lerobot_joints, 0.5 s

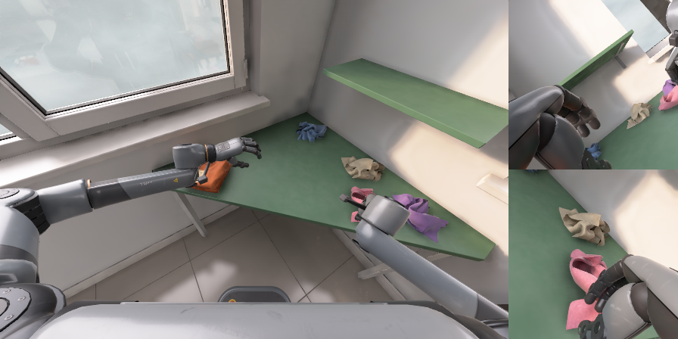R joints -26 63 -16 136 4 -81 92, 387 -376 845, 1 -3 -100, 70 -72 3, 21, tips 17 29 123, 25 67 125, 6 66 125, -14 66 121. L joints 46 63 -73 104 8 19 54, 546 10 955, 22 -63 -75, -25 70 -67, 42, tips 16 -18 123, 26 -76 125, 6 -76 124, -15 -76 121. Torso joints 658. Base. Head 0 50. Camera 127 0 1407, 64 0 -77, 0 -100 0
{"right_j1.pos": -25.8, "right_j2.pos": 63.3, "right_j3.pos": -16.4, "right_j4.pos": 136.4, "right_j5.pos": 3.8, "right_j6.pos": -81.1, "right_j7.pos": 92.5, "right_grip.pos": 22, "right_thumb_x.pos": 17.1, "right_thumb_y.pos": 29.0, "right_thumb_z.pos": 123.4, "right_index_x.pos": 25.3, "right_index_y.pos": 66.5, "right_index_z.pos": 124.5, "right_middle_x.pos": 5.6, "right_middle_y.pos": 66.0, "right_middle_z.pos": 124.6, "right_ring_x.pos": -14.3, "right_ring_y.pos": 66.4, "right_ring_z.pos": 120.8, "left_j1.pos": 46.1, "left_j2.pos": 62.9, "left_j3.pos": -73.2, "left_j4.pos": 104.5, "left_j5.pos": 8.4, "left_j6.pos": 19.4, "left_j7.pos": 54.3, "left_grip.pos": 43, "left_thumb_x.pos": 16.5, "left_thumb_y.pos": -17.7, "left_thumb_z.pos": 123.3, "left_index_x.pos": 26.2, "left_index_y.pos": -75.6, "left_index_z.pos": 124.5, "left_middle_x.pos": 5.6, "left_middle_y.pos": -76.0, "left_middle_z.pos": 124.3, "left_ring_x.pos": -15.2, "left_ring_y.pos": -76.4, "left_ring_z.pos": 121.2, "t1.pos": 657.6, "forward.pos": 0.0, "left.pos": 0.0, "turn_left.pos": 0.0, "pan.pos": 0.1, "tilt.pos": 50.5}

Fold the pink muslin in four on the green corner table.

{"right_j1.pos": -21.6, "right_j2.pos": 60.0, "right_j3.pos": -20.6, "right_j4.pos": 128.7, "right_j5.pos": 3.8, "right_j6.pos": -79.6, "right_j7.pos": 94.8, "right_grip.pos": 21, "right_thumb_x.pos": 16.2, "right_thumb_y.pos": 28.3, "right_thumb_z.pos": 123.7, "right_index_x.pos": 25.3, "right_index_y.pos": 65.6, "right_index_z.pos": 124.5, "right_middle_x.pos": 5.6, "right_middle_y.pos": 65.3, "right_middle_z.pos": 124.6, "right_ring_x.pos": -14.8, "right_ring_y.pos": 66.1, "right_ring_z.pos": 120.8, "left_j1.pos": 46.1, "left_j2.pos": 62.9, "left_j3.pos": -73.2, "left_j4.pos": 104.5, "left_j5.pos": 8.4, "left_j6.pos": 19.4, "left_j7.pos": 54.3, "left_grip.pos": 44, "left_thumb_x.pos": 16.6, "left_thumb_y.pos": -17.5, "left_thumb_z.pos": 123.3, "left_index_x.pos": 26.6, "left_index_y.pos": -76.2, "left_index_z.pos": 124.5, "left_middle_x.pos": 5.6, "left_middle_y.pos": -76.0, "left_middle_z.pos": 124.3, "left_ring_x.pos": -15.7, "left_ring_y.pos": -76.4, "left_ring_z.pos": 121.2, "t1.pos": 656.9, "forward.pos": -0.1, "left.pos": 0.0, "turn_left.pos": 0.0, "pan.pos": 0.1, "tilt.pos": 50.5}
